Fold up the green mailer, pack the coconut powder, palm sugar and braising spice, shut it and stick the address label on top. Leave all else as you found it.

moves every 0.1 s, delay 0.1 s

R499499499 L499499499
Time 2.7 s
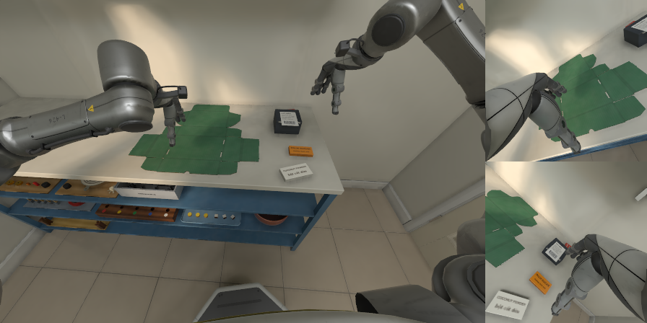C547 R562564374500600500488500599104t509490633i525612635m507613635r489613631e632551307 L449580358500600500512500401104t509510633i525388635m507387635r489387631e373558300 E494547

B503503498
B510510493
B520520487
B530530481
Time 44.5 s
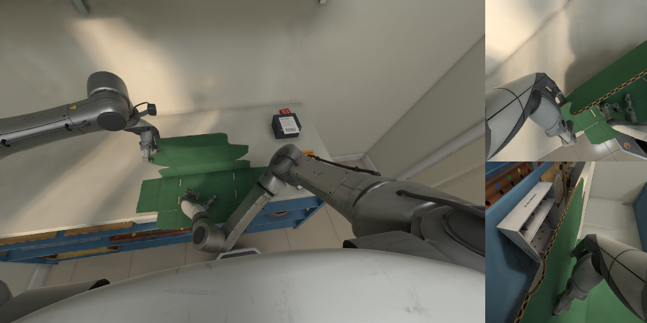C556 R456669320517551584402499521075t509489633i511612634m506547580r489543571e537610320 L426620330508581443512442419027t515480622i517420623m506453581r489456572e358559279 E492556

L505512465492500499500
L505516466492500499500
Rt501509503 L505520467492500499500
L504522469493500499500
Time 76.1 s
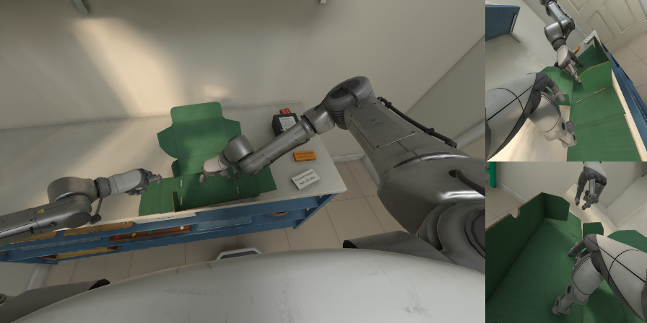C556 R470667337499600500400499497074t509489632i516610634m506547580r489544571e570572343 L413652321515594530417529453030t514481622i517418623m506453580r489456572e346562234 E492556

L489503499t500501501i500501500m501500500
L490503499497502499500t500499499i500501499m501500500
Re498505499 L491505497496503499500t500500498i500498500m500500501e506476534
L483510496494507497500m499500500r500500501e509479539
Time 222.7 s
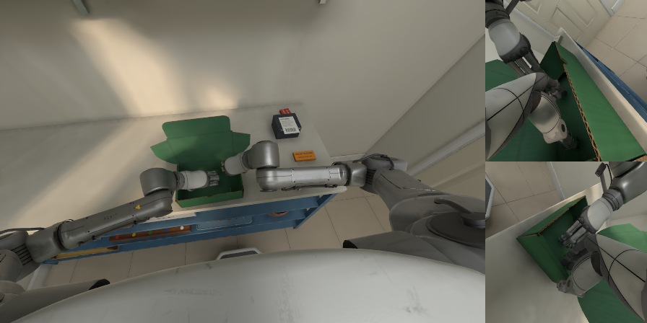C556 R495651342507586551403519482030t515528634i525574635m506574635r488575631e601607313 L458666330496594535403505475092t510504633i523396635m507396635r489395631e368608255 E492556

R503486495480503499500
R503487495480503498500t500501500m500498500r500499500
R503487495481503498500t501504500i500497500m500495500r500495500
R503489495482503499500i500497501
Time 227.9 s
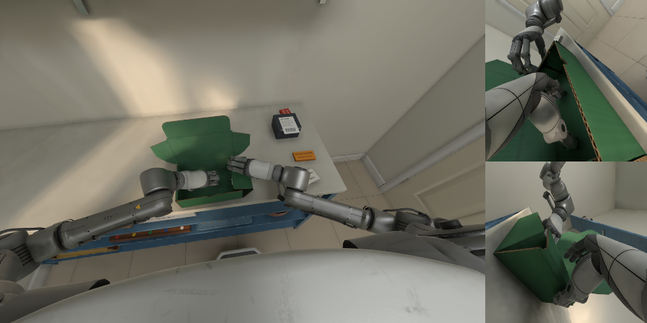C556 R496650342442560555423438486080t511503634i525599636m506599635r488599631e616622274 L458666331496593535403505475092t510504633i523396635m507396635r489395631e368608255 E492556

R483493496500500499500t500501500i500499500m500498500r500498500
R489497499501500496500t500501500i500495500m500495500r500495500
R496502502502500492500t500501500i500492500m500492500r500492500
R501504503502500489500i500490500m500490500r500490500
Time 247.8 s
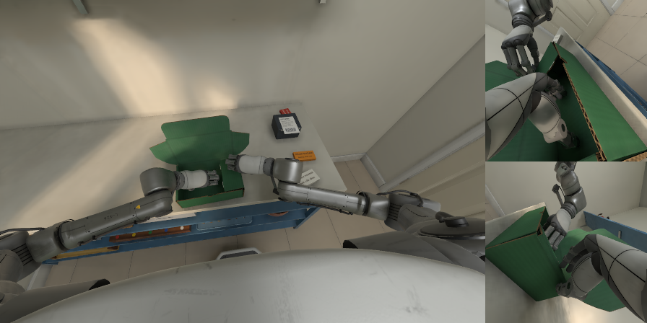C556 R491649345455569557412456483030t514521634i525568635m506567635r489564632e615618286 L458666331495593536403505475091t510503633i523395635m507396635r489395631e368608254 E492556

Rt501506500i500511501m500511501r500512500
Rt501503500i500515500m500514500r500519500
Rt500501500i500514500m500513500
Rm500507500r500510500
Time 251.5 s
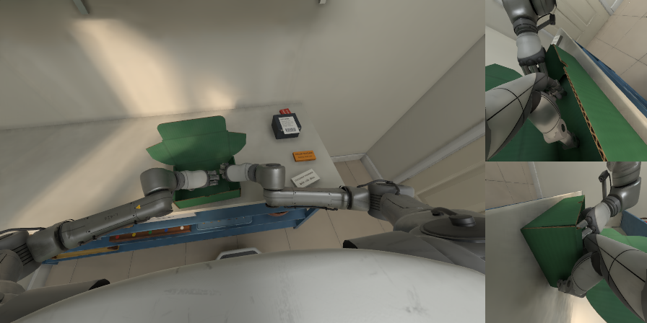C556 R489660346481568571402495479028t515529633i525577635m506570635r489570632e606619295 L458666331495593537403505476091t510503633i523396635m507396635r489395631e368608255 E492556

R503504502505500493500t499508498i499495499m500496499r500498500
R503505502505500493500t499507498i499495499m500495499r500498500
R502505501505500493500t499506499m500495499r500498500
R501503501t498505499i500496499m500495499r500498500
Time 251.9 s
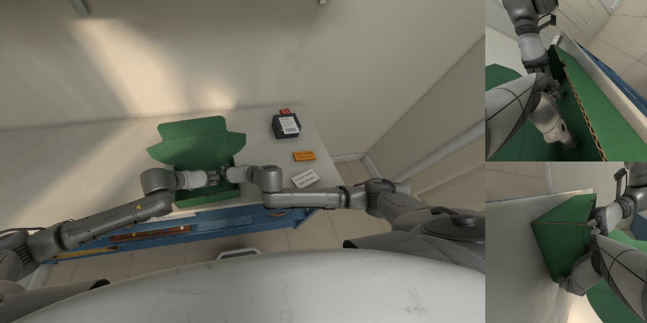C556 R490662347487564576403506479016t516536632i524570634m507566634r489568631e604619297 L458666331495593537403505476091t510503633i523396635m507396635r489395631e368608255 E492556

Rt498506499i500496500r500498500
Rt498508498i500495499m500495499r500498500
Rt498509497i500495499m500494499r500498500
Rt498511497i500494499m500494499r500498500
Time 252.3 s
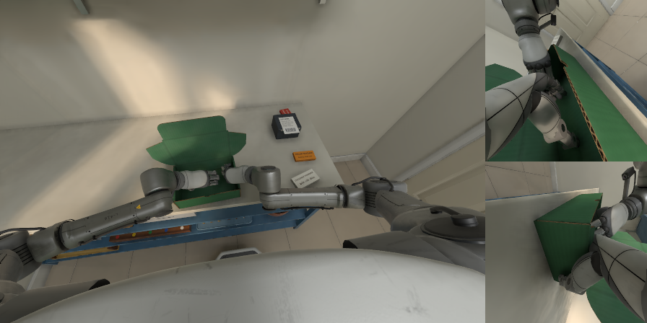C556 R491662347490563577403510479010t517539632i524566634m507563634r489565631e603619298 L458667331495593537403505476091t510503633i523396635m507396635r489395631e368608255 E492556

Rt498512496m499494498r500498500
Rt498514496i499494499m499493498r500498500
Rt498515495i499493498m499492498r500497500
Rt498516494i499492497m500492497
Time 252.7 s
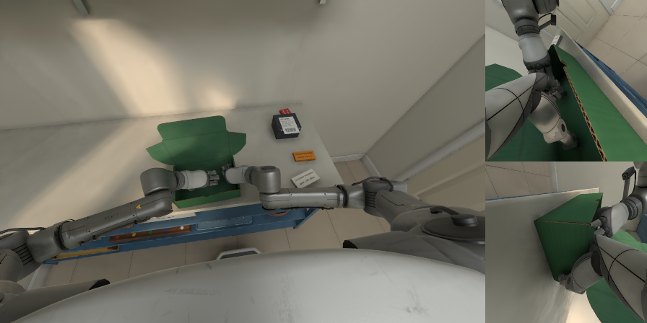C556 R491662347490563577403511479007t517540632i524564634m506562634r489563631e603619298 L458666331495593537403505476091t510503633i523396635m507396635r489395631e368608255 E492556

Rt498518493i499491497m500491496r500498500
Rt498519493m500491496
Rt498520492i499491497r500499500
Rt498522491i499490496m499490496r500499500
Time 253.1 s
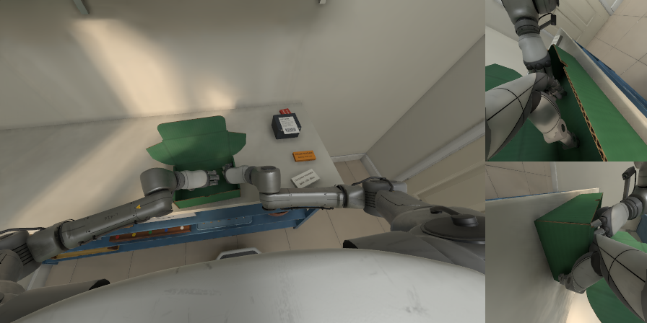C556 R491662347490563577403511479005t517540632i524562634m507560634r489560632e603619298 L458666331495593537403505476091t510503633i523396635m507396635r489395631e368608255 E492556

R500502501501500501500t497518494i499492498m499491497r500498500
R500505500503500501500t496514495i499495498m499492497
R501507500504500501500t496512496i499496498m500493497
R501509501504500501500t495511497i500497499m500494498r500498499
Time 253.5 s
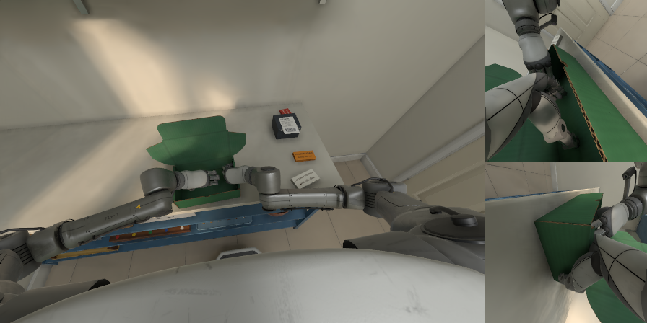C556 R490662347490562578403511479005t517539633i524561634m506560635r489559632e603620297 L458667331495593537403505476091t510503633i523396635m507396635r489395631e368608255 E492556

R501509501505499499500t501512496m500496498
R502509501506499495500t501511497i500499500
R503508502507500492500t501511497 L499510500
R503508502507500490500t501510497m500497499 L499510500498499500500
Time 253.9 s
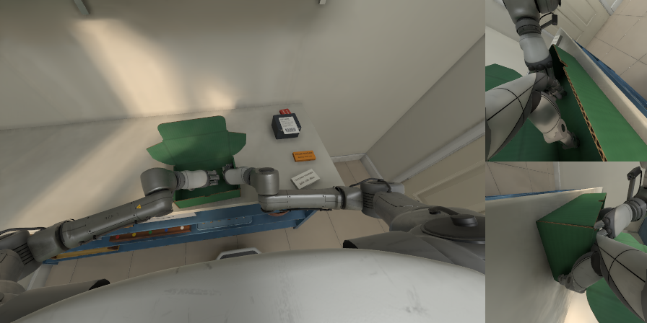C556 R490663347493561579403515480005t517538633i524561634m507559635r489558631e602620299 L458667332495593537403505476090t510503633i523396635m507396635r489395631e368608256 E492556

R503507502507500490500t500510497
R503507502506500490500t500509497
R504507502506501489500t500508497
R504507502506502488500t500508498
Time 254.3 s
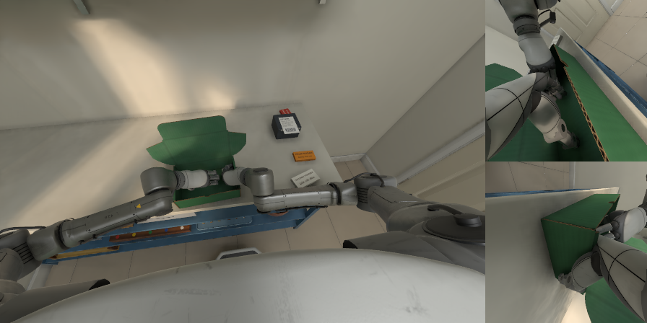C556 R491663347500558582407529479006t517540633i524564634m507561635r489557631e598619303 L458667332495593536403505476091t510503633i523396635m507396635r489395631e368608256 E492556

R503508502506503490500t500507498
R503509501506504494500t500506498
R503510501506505496500t500506498
R503511501507505496500t500506498
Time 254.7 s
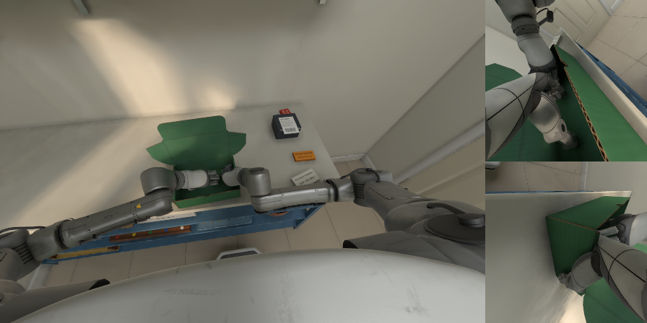C556 R491663348503555584410538478008t517542632i524568635m507563636r489557631e596617306 L458667332496593536403505476091t510503633i523396635m507396635r489395631e368608256 E492556

R503512501508505496500t500506499i500493498
R503513501508505497500t500506499
Rt500506498
Rt500506498
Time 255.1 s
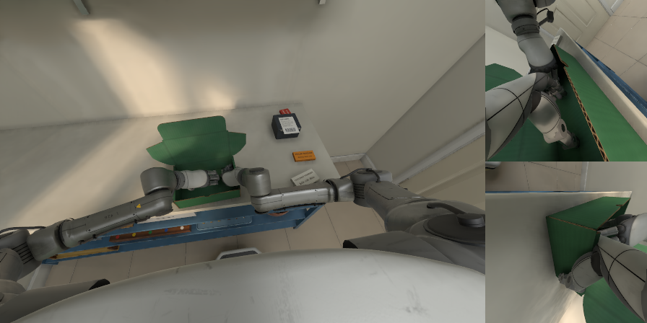C556 R491663348503554584410539478008t517541632i525568635m507562636r489557631e596617306 L458667332496593536403505476091t510503633i523396635m507396635r489395631e368608256 E492556

R503513501509505497500t500506498
Rt500506499
Rt500506499
Rt500506498
Rt500507498
R503513501508506497500t500506498
R502511501507505497500t500506499
R502510501506505497500t500506499
R502509501t500506498
Rt500507498
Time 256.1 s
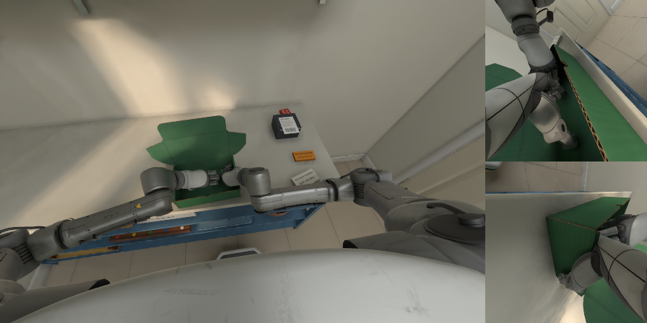C556 R491663347503555583410538478008t517541632i525568635m507562636r489557631e596617306 L458667332496593536403505476091t510503633i523396635m507396635r489395631e368608256 E492556

R502510501t500506498
R502512501508505497500t500506498
R502513501509505497500t500506498
R502515501509505497500t500506498
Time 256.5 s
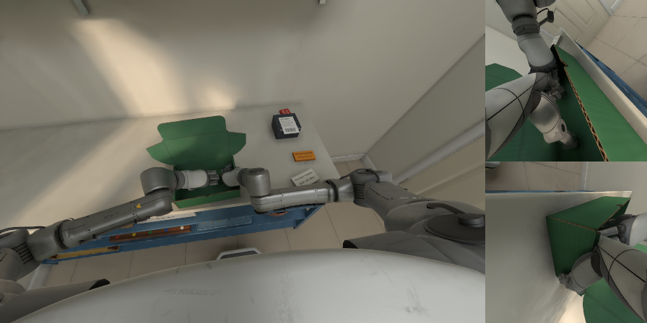C556 R491663348503554584410539478008t517541632i525568635m507563636r489557631e596618306 L458667332496593536403505476091t510503633i523396635m507396635r489395631e368608256 E492556

R502516501511505497500t500506499
R502517501t500506499
Rt500507499
R502518500t500507498
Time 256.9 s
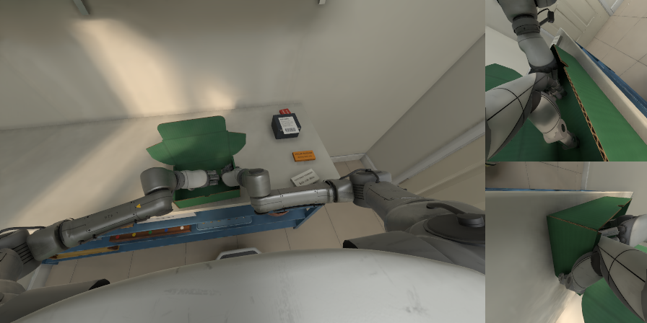C556 R491662348503552585411540479009t517541632i525568635m507563636r489557631e596618306 L458667332496593536403505476091t510503633i523397635m507396635r489395631e368608256 E492556

Rt500507498
Rt500507498
Rt500506498
Rt500506498
R502517500507506498500t500506499
R502514501505506498500t500506499
R502511501504506498500t500507499
R502507502503506497500t500507498
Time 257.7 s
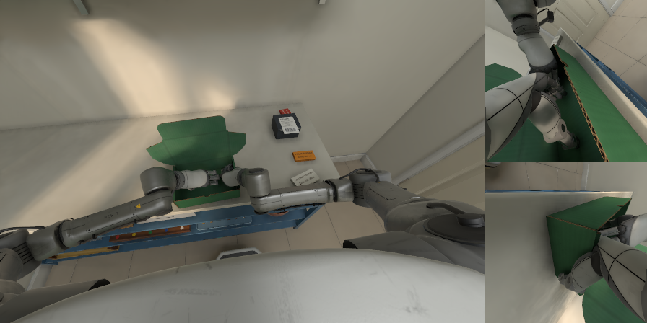C556 R491663348503555584411539478008t517541632i525568635m507562636r489557631e596618306 L458667332496593536403505476091t510503633i523397635m507396635r489395631e368608256 E492556

R502505502503505497500t500507498
Rt500506498
Rt500506498
Rt500505499
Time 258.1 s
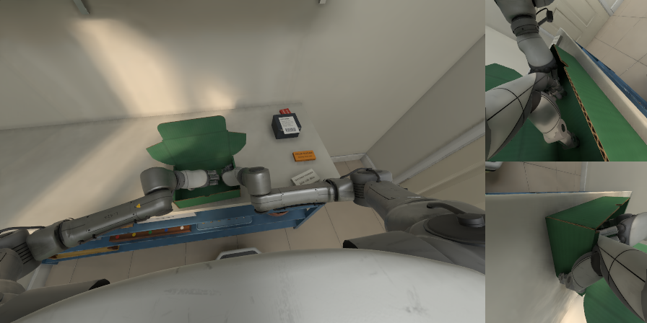C556 R491663347503555583410538478008t517542632i525568635m507563636r489557631e596618306 L458666332496593536403505476091t510503633i523396635m507396635r489395631e368608256 E492556

Rt500505499i499492498
Rt500512496i499488496m499490496r500499499
R502504502502505497500t502521491i498483494m499488494r500498499
R502503502501505497500t502521491r500497499
Rt501519492i498482494m499487494
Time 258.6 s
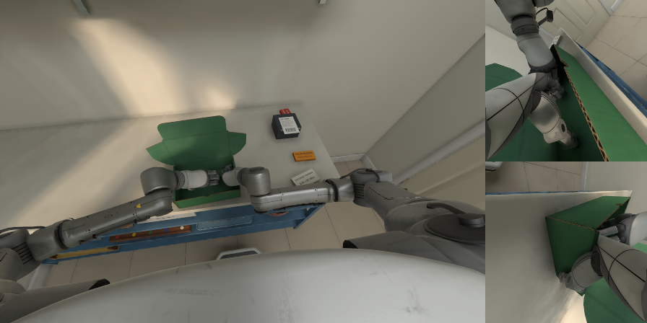C556 R492663347504556583410538478006t518544631i524568635m507563636r489557630e596618306 L458666332496593536403505476091t510503633i523396635m507396635r489395631e368608256 E492556

R502502502501504497500t501519492
Rt501519492r500499499
Rt501519492
Rt501519492r500498499
Rt501518492
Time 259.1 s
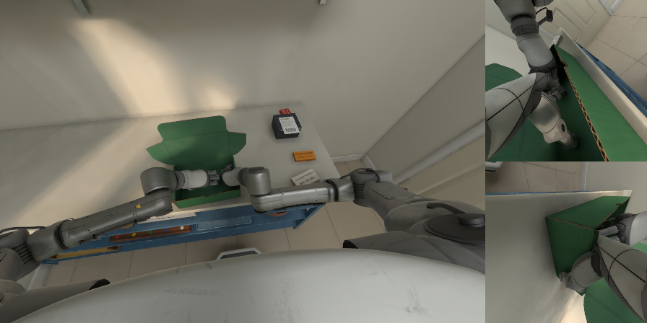C556 R492663347504556583410539478006t518544631i524568635m506563636r489557630e596618305 L458666331496593536403505476091t510503633i523396635m507396635r489395631e368608256 E492556

Rt500518492
Rt500518492
Rt500518492
R502502502501504497500t500518492
Rt500518492
Rt500518492
R502502502500504499500t499515494i499485495
R501501502499504503500t499512495i499486495m500488495r500499500
R501500502498504507500t498511496i500487496m500489495
R501500502498503509500t498510497m500490496
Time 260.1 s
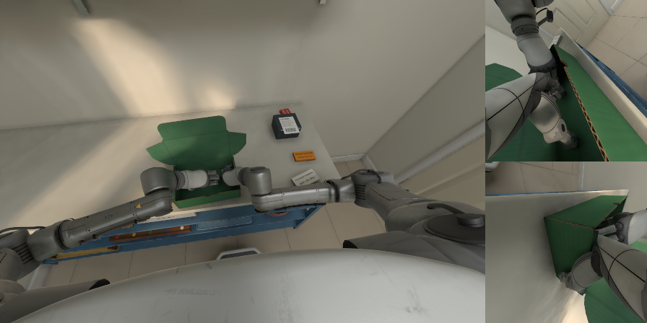C556 R492663347502557582409534478006t518543632i524567635m507562636r489557631e597618305 L458666331495593536403505476091t510503633i523396635m507396635r489395631e368608256 E492556

R501500502497502509500t498510496i499490497m499491496
R501499502497501510500t498511496i499492498m499493497r500499500
R501499501497501511500t499511496i499494498
R501498501497500511500t499511496
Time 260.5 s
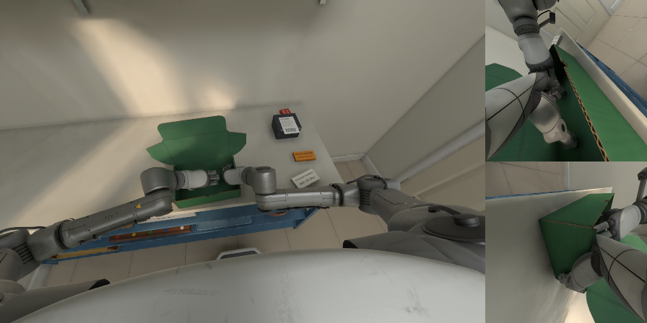C556 R491663347496561579404521479005t517541632i525564635m506561636r489557631e600619300 L458666331495593536403505476091t510503633i523396635m507396635r489395631e368608256 E492556

R500500501499499509500t499511496i499496498
R500503501502499506500t499512496i500498499m500494498r500498499
R500506501504499504500t499512496m500495498e502507488
R501508501506499503500t499513495m500496498
